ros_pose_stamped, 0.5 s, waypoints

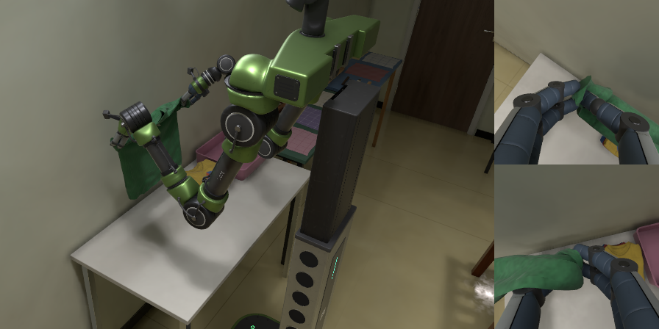R 604 -208 500, 59 1 -81, -12 -99 -9, 0, tips 0 -5 146, 12 5 148, -12 5 147. L 604 182 502, 53 0 -85, 44 -85 28, 0, tips 0 10 145, 12 -4 146, -12 -4 146. Base. Camera -393 1144 1328, 38 -74 -55, -86 -50 8
right_pose: {position: {x: 0.6039, y: -0.2076, z: 0.5001}, orientation: {x: -0.949, y: 0.072, z: -0.307, w: 0.026}}
right_gripper: {position: 0.0000}
right_thumb: {thumb_x: 0.0000, thumb_y: -0.0050, thumb_z: 0.1462}
right_index: {index_x: 0.0115, index_y: 0.0048, index_z: 0.1480}
right_middle: {middle_x: -0.0115, middle_y: 0.0046, middle_z: 0.1467}
left_pose: {position: {x: 0.6037, y: 0.1816, z: 0.5016}, orientation: {x: 0.925, y: 0.262, z: 0.265, w: 0.076}}
left_gripper: {position: 0.0000}
left_thumb: {thumb_x: 0.0000, thumb_y: 0.0097, thumb_z: 0.1445}
left_index: {index_x: 0.0115, index_y: -0.0045, index_z: 0.1465}
left_middle: {middle_x: -0.0115, middle_y: -0.0036, middle_z: 0.1464}
base: {forward: 0.0000, left: 0.0000, turn_left: 0.000}

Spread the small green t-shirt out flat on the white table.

right_pose: {position: {x: 0.5983, y: -0.2092, z: 0.4436}, orientation: {x: -0.951, y: 0.079, z: -0.299, w: 0.023}}
right_thumb: {thumb_x: 0.0000, thumb_y: 0.0206, thumb_z: 0.1313}
right_index: {index_x: 0.0115, index_y: -0.0163, index_z: 0.1362}
right_middle: {middle_x: -0.0115, middle_y: -0.0139, middle_z: 0.1362}
left_pose: {position: {x: 0.5980, y: 0.1801, z: 0.4449}, orientation: {x: 0.926, y: 0.261, z: 0.262, w: 0.072}}
left_thumb: {thumb_x: 0.0000, thumb_y: -0.0126, thumb_z: 0.1325}
left_index: {index_x: 0.0115, index_y: 0.0132, index_z: 0.1369}
left_middle: {middle_x: -0.0115, middle_y: 0.0139, middle_z: 0.1368}
base: {forward: -0.0001, left: 0.0000, turn_left: 0.000}
